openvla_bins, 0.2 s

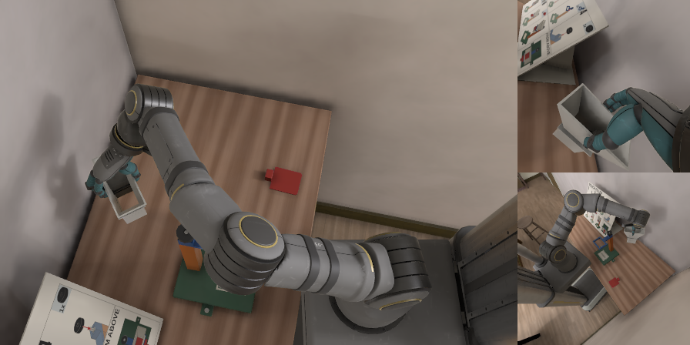R -265 23 1027, 0 41 91, -89 42 -19, 51, tips 13 7 105, 18 69 105, 4 70 105. Base. Camera 1166, 3 -40 -91

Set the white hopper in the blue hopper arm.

138 119 118 130 118 101 113 128 128 128 128 128 128 128 128 128 128 128 128
